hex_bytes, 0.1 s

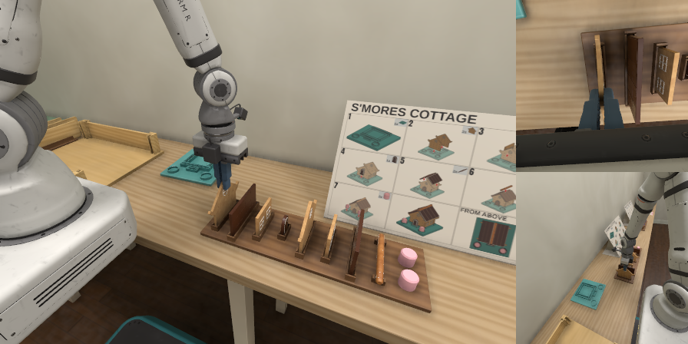R -85 336 502, -1 100 0, 92 1 -40, 5. Camera 448, -1 52 85, 100 1 0

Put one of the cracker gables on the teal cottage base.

8008007CD800800800F18
